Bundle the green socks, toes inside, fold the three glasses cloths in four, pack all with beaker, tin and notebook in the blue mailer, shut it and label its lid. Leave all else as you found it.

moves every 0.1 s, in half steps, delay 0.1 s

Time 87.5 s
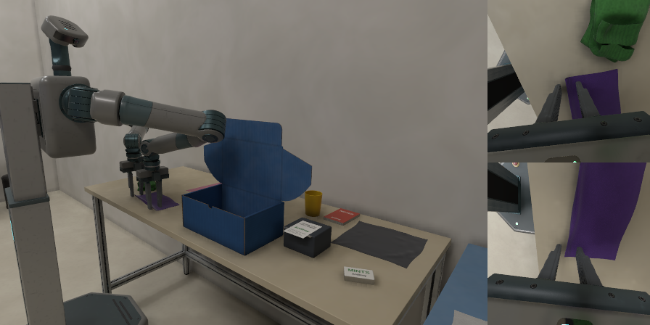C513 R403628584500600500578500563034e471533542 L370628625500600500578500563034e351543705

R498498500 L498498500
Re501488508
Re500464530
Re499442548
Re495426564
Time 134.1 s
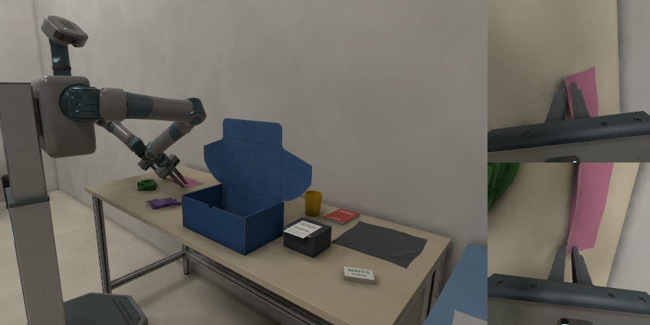C513 R421628666547578541559438551013e445525600 L386628707547579540559438552013e291541724

R488498488 L488498488
R488498488 L488498488
R488498488 L488498488
R490498488 L490498488
R491498491 L491498491
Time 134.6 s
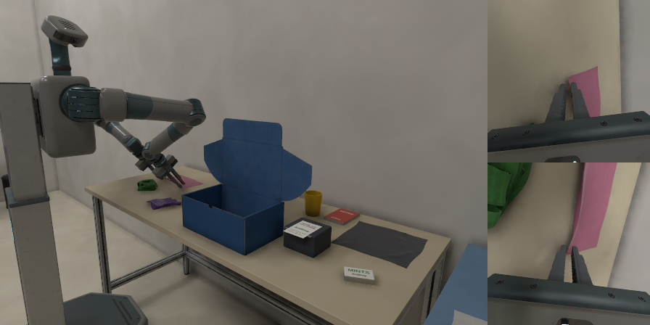C513 R418628664547578541559438551013e445526600 L383628705547579540559438552013e289541724

R495498493 L495498493
hold
hold
hold
R499484494499502506503 L501484496495498503504e512482504
R497470492494504511506 L503470496489494506511
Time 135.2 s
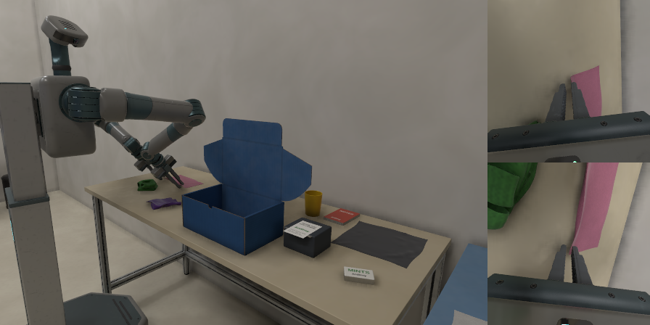C513 R417627663546579540560439551014e445525600 L382627704546579540559439553015e289541724

R498448486489506519500e523444481 L505450497480488511500
R497438481486508524503e530432472 L507440495474482514503
R497436477488510525500e531434470 L511442495472474512500
R496446471489510523500 L515454494474470510500
R497458463489510519500 L521464495477466507500
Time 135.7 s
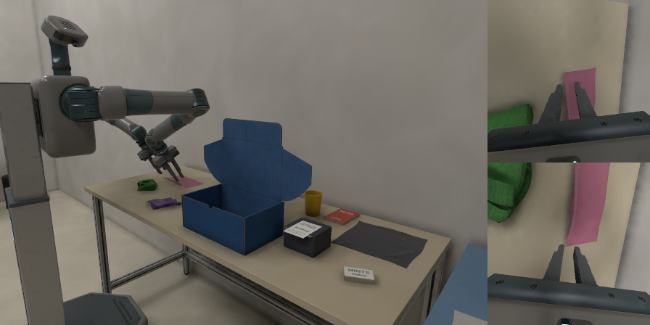C513 R416615659535589531572454552022e451512594 L384617704534589531554455571027e293531726

R496464459491508517504 L525470496477464505504
R497468453492508515500 L525474496477462505500
R494472447492508515500 L529476494477462505503
R494476443492510513500 L531480492479462505500
R492476440492510513504 L534484491479462505500
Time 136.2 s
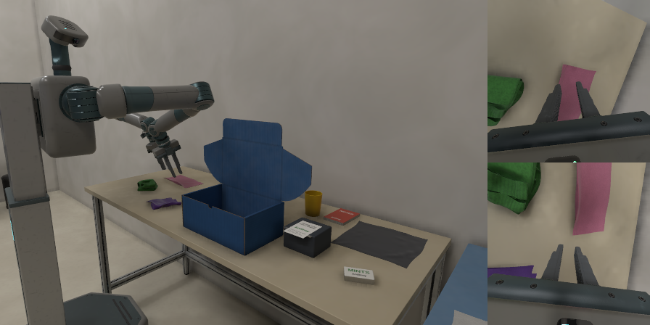C513 R416608649526594523580466549026e457507586 L390611703523595522532471590034e302528726

R493478438492508515500 L532488488479462505500
R494478441492508515500 L534492491479462505503
R496478443492510513500 L532496490481460505500e546502492
R496478447492512511500 L534500491485460504500e548504491
R495480449492512511500 L534502491487458504500e554506488
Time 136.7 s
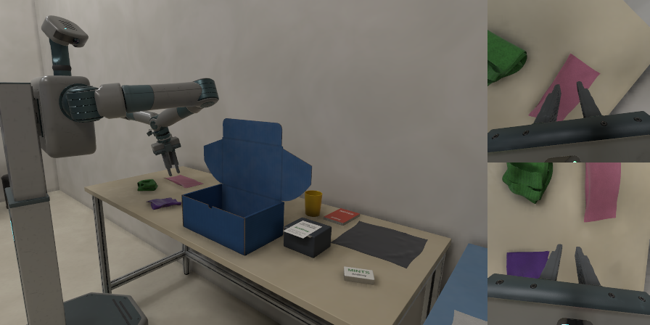C513 R414604637517597515587478544030e462503576 L398610701513598513503487599037e312529725

R495482449492512511504 L536506489489458505500
R495482449492512511500 L538508487489458505500
R496482447492512511500 L536510487489458505503
R496482443494512511500e516486456 L536512489489458506500
R497482437494512511500 L534514489489458506500
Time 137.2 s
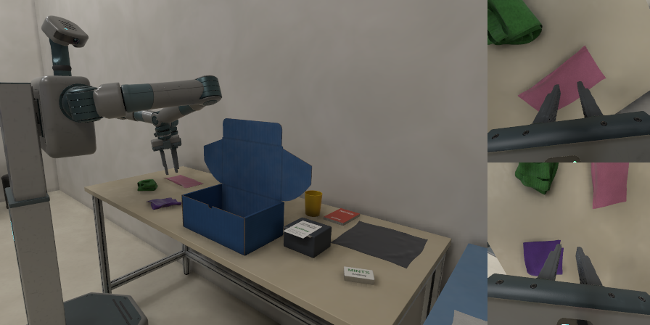C513 R414600626510599509592487537034e466501568 L406612699506600507471495596040e323532722

R502480430492514511500 L532516488489458505500
R505478422492518511503 L528520488491458505500
R511476409492524511500 L524526489493460503500
R516476403493526509500 L522532491495464503500
R516480415493524507500 L515530494497470504500
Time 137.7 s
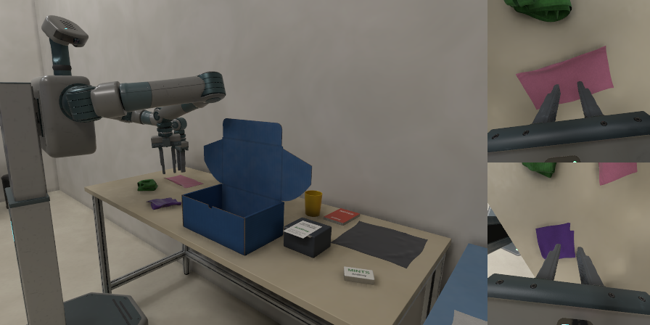C513 R416595608503600503597497523037e471498550 L413618697501600501443500582040e331536718

R513486437495518505500 L511522495498478502500
R507492465
R502496484498504502500 L500504500
hold
hold
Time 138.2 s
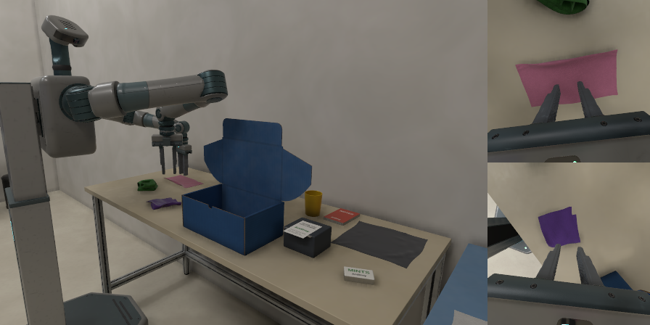C513 R418594600500600501599500515037e472498541 L414621697500600500435500576040e333539716

hold
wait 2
R496500499
hold
hold
R498500500
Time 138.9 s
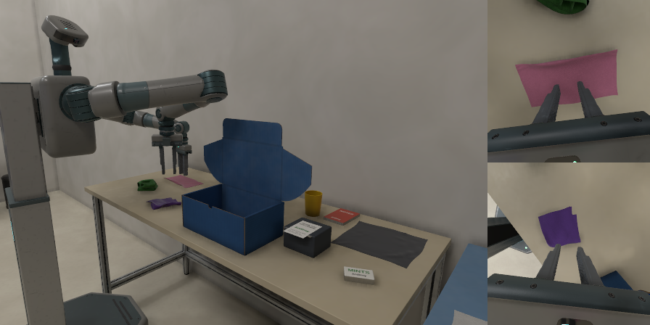C513 R417594600500600500599500515037e472498541 L414621697500600500435500576040e332539716

hold
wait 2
L496508497
L496518497500498500500
L494532497500496500500
L494538497502496500500
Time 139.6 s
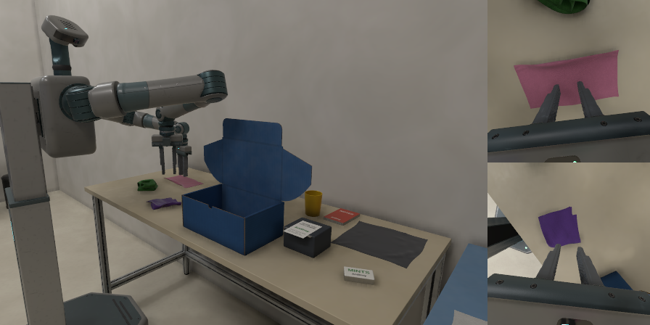C513 R417594600500600500599500515037e472498541 L414624697500600500434500576040e332540716

L494534497
L494526497e503508496
L496514497500498498500
hold
hold
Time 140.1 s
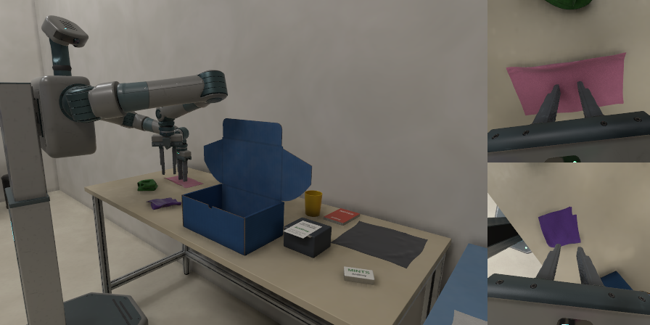C513 R417594600500600500599500515037e472498541 L413630696500600500433500574040e332542715

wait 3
L498498500
hold
hold
L498500500
L498504500
L498506500
L498506498
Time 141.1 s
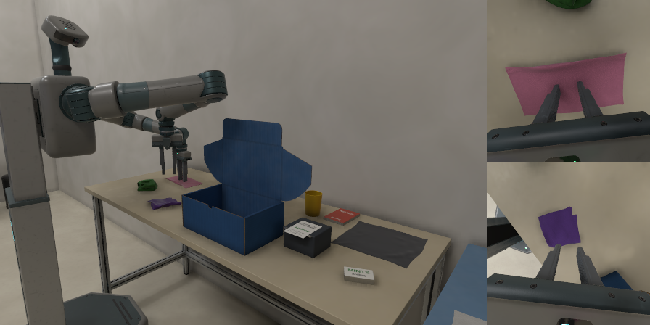C513 R417594600500600500599500515037e472498541 L413630697500600500433500574040e332543715

L498506498
L498508498
hold
L498506498
hold
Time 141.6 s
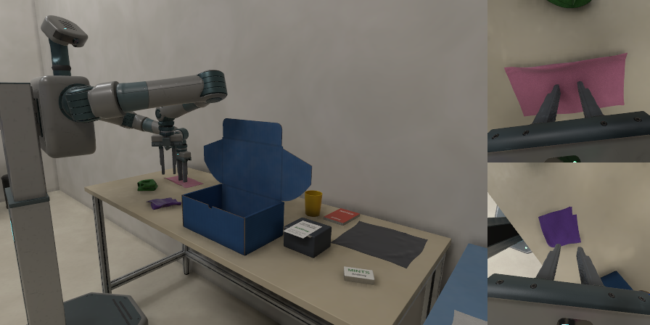C513 R417594600500600501599500515037e472498541 L413631697500600500433500574040e332543715

hold
L498506498500500500495
hold
L498504500
hold
L498504500500500500497
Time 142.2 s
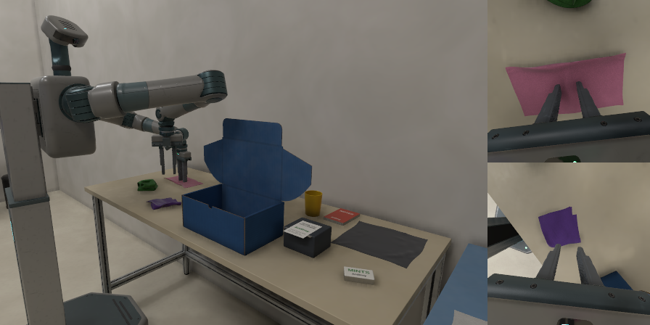C513 R417594600500600500599500515037e472498541 L413631697500600500433500574035e332543715

hold
hold
L498506498
L498506498500500500495
hold
hold
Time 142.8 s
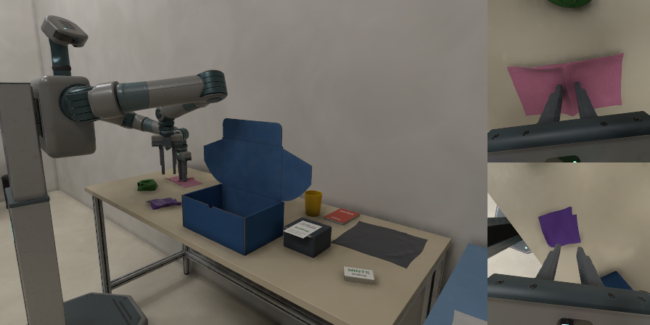C513 R417594600500600501599500515037e472498541 L413631697500600500433500574028e332543715

hold
L496504497500500500497
hold
L496506499
hold
L496506497500500500495
hold
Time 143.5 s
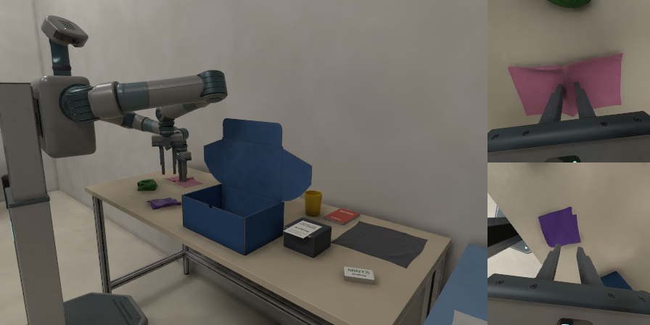C513 R417594600500600501599500515037e472498541 L413631697500600500433500574021e332543715

hold
hold
L496504497500500502497
hold
hold
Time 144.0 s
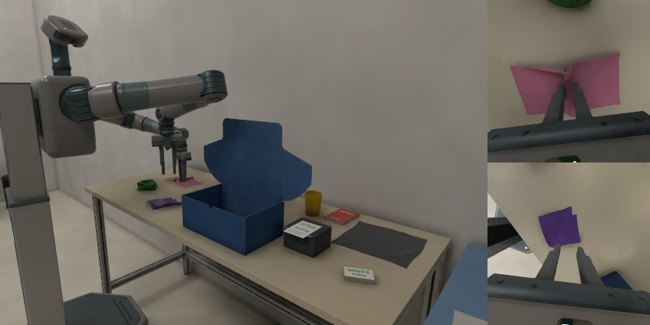C513 R417594600500600500599500515037e472498541 L413631696500600500433500574018e332543715

L498506500
L496506499500500500495
R498498500
L496504497
hold
L496506497500500500497
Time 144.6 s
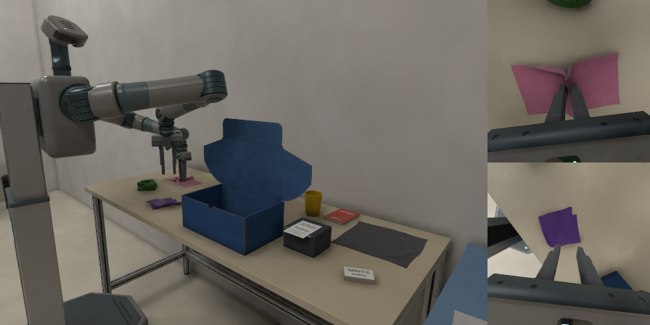C513 R417594600500600500599500515037e472498541 L413631697500600500433500574013e332543715

L496506497500500500497
hold
L496504497
L496504497500500500497
hold
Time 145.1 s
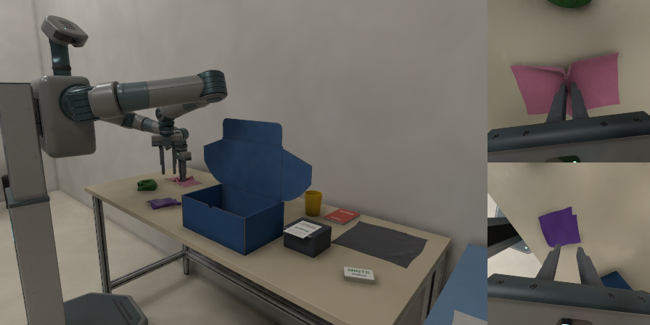C513 R417594600500600500599500515037e472498542 L413631696500600500433500574007e332543715

L496506499
hold
L496506499500500502495
hold
hold
L496504497
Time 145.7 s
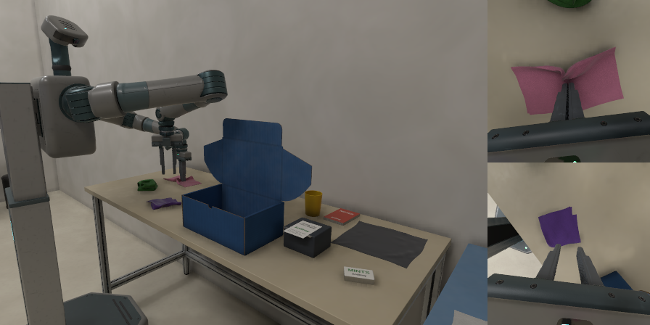C513 R417594600500600501599500515037e472498541 L413631697500600500433500574002e333543715

hold
hold
L498506498
hold
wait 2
L498492500
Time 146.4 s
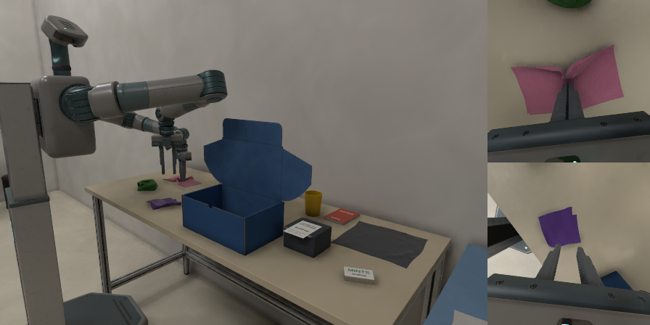C513 R417594600500600501599500515037e472498542 L413631697500600500433500574002e333543715

L496482499
L498464498500500498500
L498448498
L498438498
L498434498
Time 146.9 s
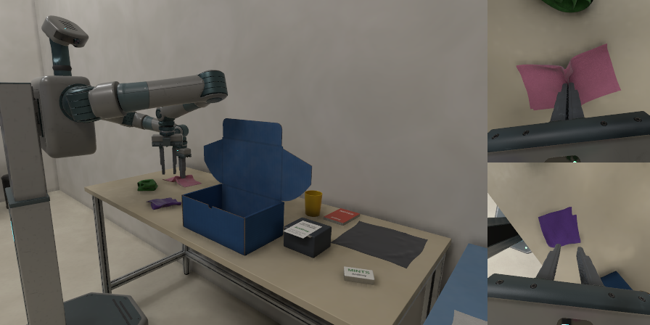C513 R417594600500600500599500515037e472498541 L413623696500600500433500574002e331540717

L498430500
L498428500
L498426502e501460508
L496430501e503462507
L496440501504502503500e508466503
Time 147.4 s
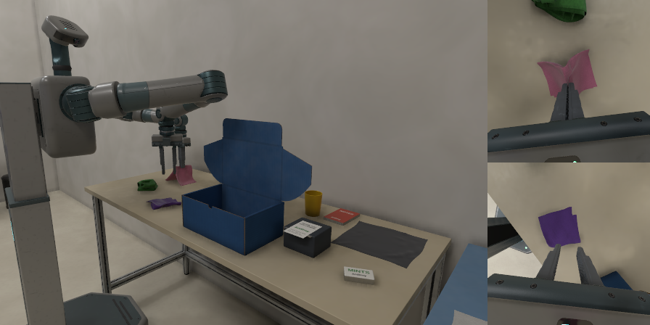C513 R417594600500600500599500515037e472498541 L413607697501600500433500574002e331531719

L493456503509500507500e523474495
L495472503516500514500e542474486
L495482503523500522500
L496486501527500524500
L496488501527500524500
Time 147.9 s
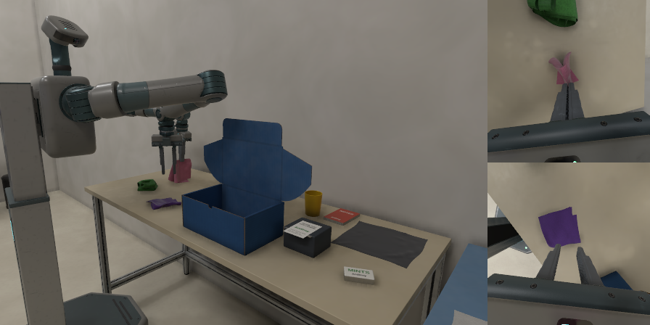C513 R417594600500600500599500515037e472498542 L412601698489599513434483574002e339525716

L496490501522500517500
L496492501514500512500
hold
L498496500504500503500
hold
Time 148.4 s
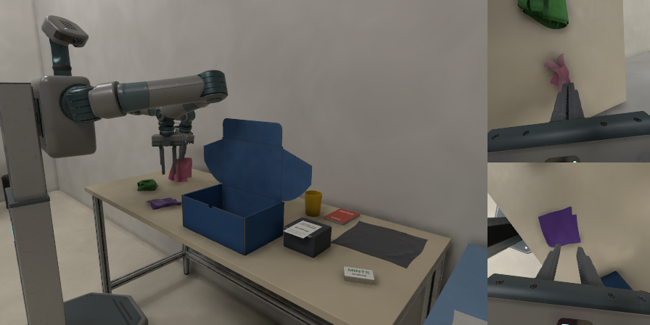C513 R417594600500600500599500515037e472498542 L412600698480595523436470571002e346524712

L498498500
hold
hold
hold
hold
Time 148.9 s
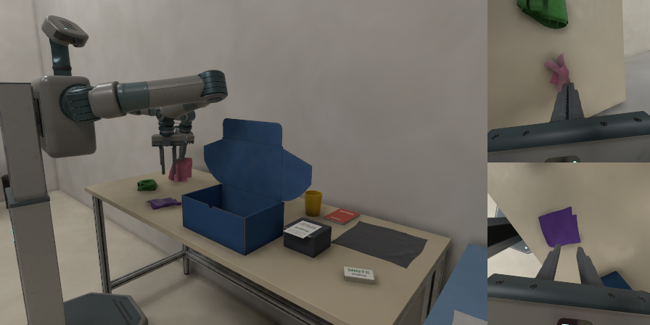C513 R417594600500600500599500515037e472498541 L412600698480595523436469571002e346524712

hold
L498496500505500505500
L496492501510500512500
L496488501518500519500e551478469
L496486501523500524500e565464459
L503494496525500522500e572462450
L510506489523500520500e575470442
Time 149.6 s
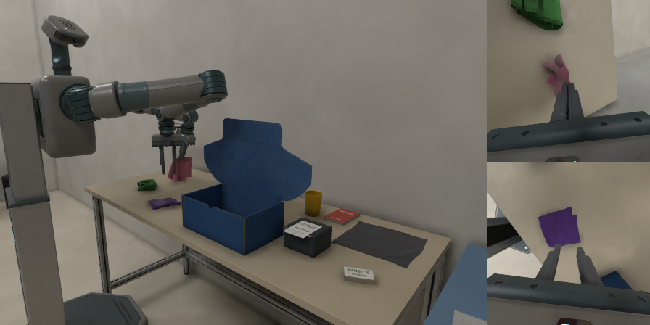C513 R417594600500600500599500515037e472498542 L411598699469589533441455567002e356518706

L517524478520500517500e578482433
L522536471514500512500e577498430
L527540468
L527540466
L525540465
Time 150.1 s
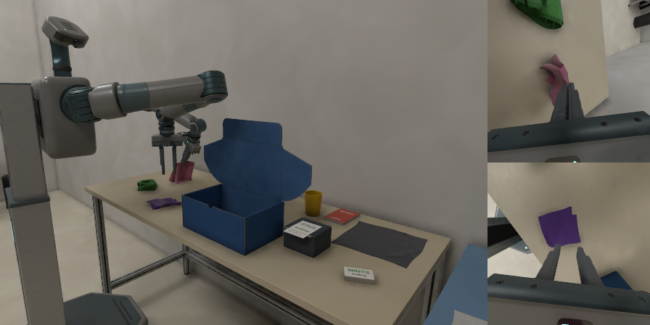C513 R418594600500600500599500515037e472498541 L416605693460581543446441560002e371518693

L527540468
L527542468
L527540466
L527540466
L527540466
